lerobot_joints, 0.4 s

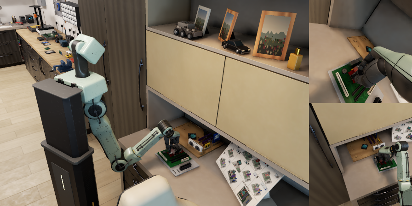R joints 41 9 123 26 -103 -33, 489 -221 90, 0 0 -100, 100 7 0, 11, tips 19 34 149, 21 75 150, 8 54 84, -13 51 75. Torso joints 552. Base. Camera -702 -895 1148, 73 49 -47, 56 -83 1
{"j1.pos": 41.0, "j2.pos": 9.0, "j3.pos": 122.9, "j4.pos": 25.9, "j5.pos": -102.6, "j6.pos": -32.7, "grip.pos": 10, "thumb_x.pos": 19.1, "thumb_y.pos": 34.3, "thumb_z.pos": 148.5, "index_x.pos": 21.5, "index_y.pos": 74.9, "index_z.pos": 149.9, "middle_x.pos": 8.4, "middle_y.pos": 54.1, "middle_z.pos": 84.1, "ring_x.pos": -13.3, "ring_y.pos": 50.8, "ring_z.pos": 75.3, "t1.pos": 552.1, "forward.pos": 0.0, "left.pos": 0.0, "turn_left.pos": 0.0}

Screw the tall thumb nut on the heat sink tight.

{"j1.pos": 40.9, "j2.pos": 8.9, "j3.pos": 122.9, "j4.pos": 25.8, "j5.pos": -102.6, "j6.pos": -32.7, "grip.pos": 4, "thumb_x.pos": 2.5, "thumb_y.pos": 40.5, "thumb_z.pos": 148.7, "index_x.pos": 37.4, "index_y.pos": 69.6, "index_z.pos": 150.0, "middle_x.pos": 8.4, "middle_y.pos": 54.1, "middle_z.pos": 83.3, "ring_x.pos": -13.3, "ring_y.pos": 50.7, "ring_z.pos": 75.4, "t1.pos": 552.1, "forward.pos": 0.0, "left.pos": 0.0, "turn_left.pos": 0.0}
